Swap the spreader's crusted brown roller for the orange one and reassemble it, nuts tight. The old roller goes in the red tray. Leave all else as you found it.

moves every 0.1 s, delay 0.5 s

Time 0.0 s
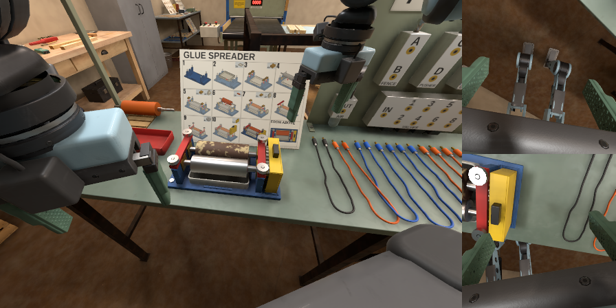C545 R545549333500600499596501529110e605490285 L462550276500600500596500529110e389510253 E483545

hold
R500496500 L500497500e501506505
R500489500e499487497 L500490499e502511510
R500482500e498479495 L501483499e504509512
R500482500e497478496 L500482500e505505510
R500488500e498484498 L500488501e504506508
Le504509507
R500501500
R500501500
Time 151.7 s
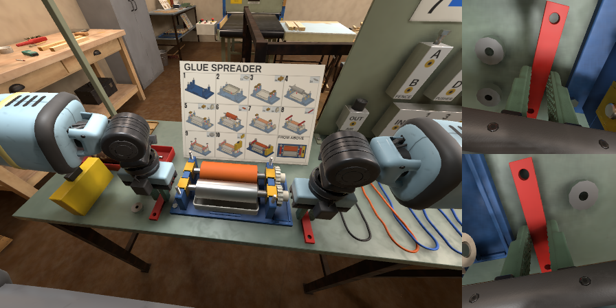C546 R545602296500600500599500489019e617536271 L451601310500600500599500488019e381527286 E506546

R466475522 L527467509e526481513
R459489528 L536481513e533485519
R459499528 L538495514e536492521
R470507519 L528506509e526497515
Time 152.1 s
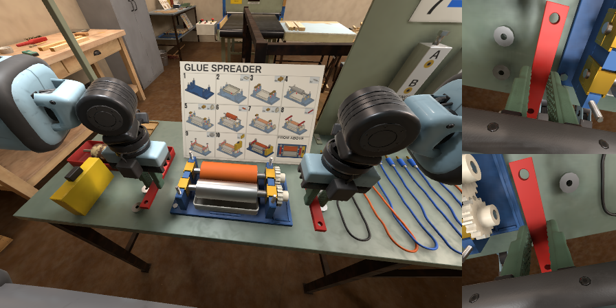C546 R544582297500600500599500488019e617527270 L451584310500600500599500488019e380521283 E506546

R484512510 L514510504e511503508
R495508504 L505507501e503505504
R499503500 Le501501501
hold
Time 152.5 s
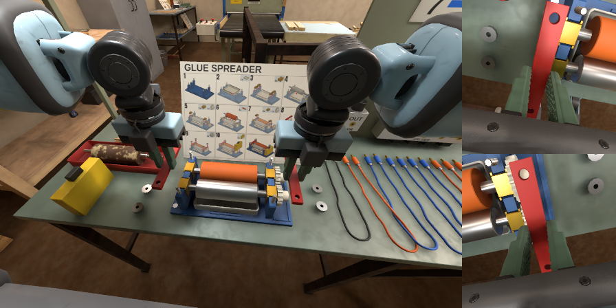C546 R530573306500600499599499488019e604520278 L464573314500600500599500489019e389512287 E506546

hold
hold
R500501499 L500501498
R500502498501500500500 L500502497
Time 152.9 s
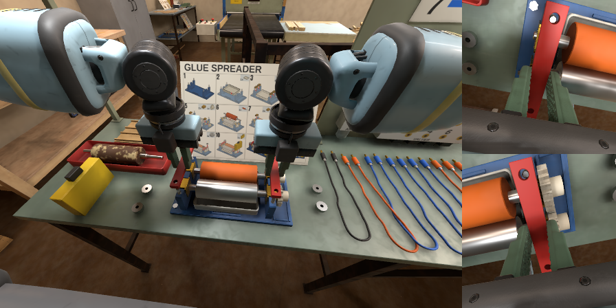C546 R523577311500600500599500488019e595521283 L469576316500600500599500489019e397513292 E506546

R500503499 L500504498
R500504500 L500504499
R500505500 L500505500
R500505499 L500505500
R500504500 L500504500
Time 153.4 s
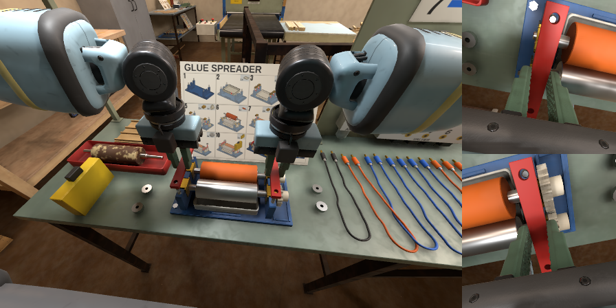C546 R523577310500600500599500488019e595522283 L469576316500600500599500489019e397512292 E506546

R500504500 L500504500
R500505500 L500505500
R500505500 L500505499
R500505500 L500504499
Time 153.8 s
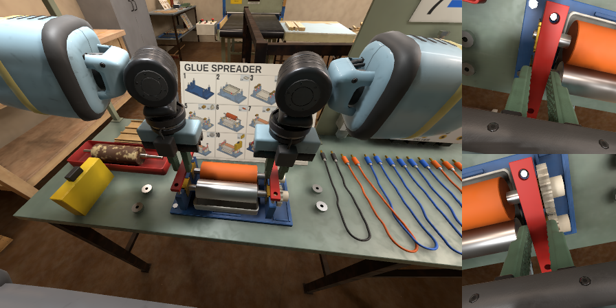C546 R523579310500600500599500488019e596523283 L469578315500600500599500489019e396513292 E506546

R500504499 L500504500
R500504499 L500504500
R500504500 L500504500
R500505500 L500504500
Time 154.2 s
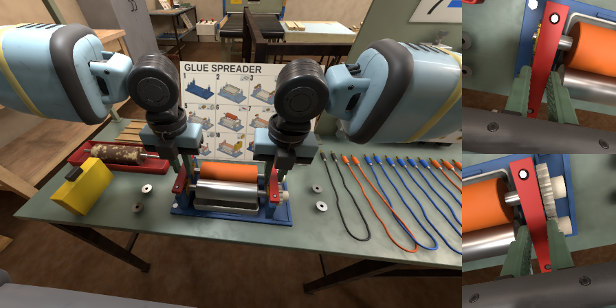C546 R523581310500600501599500488019e596524284 L469580315500600500599500489019e396515293 E506546

R500504500 L500504500
R500503500
R500501500
hold
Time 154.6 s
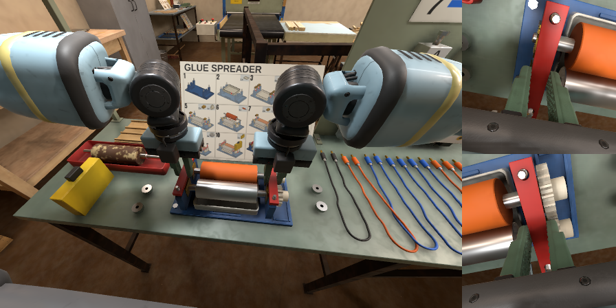C546 R523583310500600500599500488019e596525284 L469582315500600500599500489019e396516293 E506546

hold
R500499500500500500500
hold
hold
